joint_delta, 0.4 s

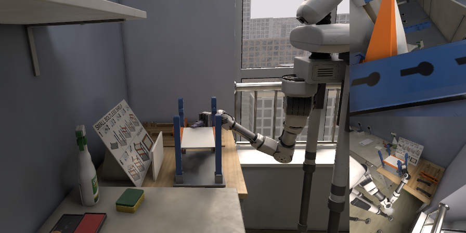R joints 103 31 -79 123 -71 64 -142, 670 -44 144, 56 83 0, 0 0 100, 22. Torso joints 674. Base. Camera 596 1189 579, 12 -95 -28, -99 -11 -5

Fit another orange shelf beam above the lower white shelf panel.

R536497503497525534488500 B500500500
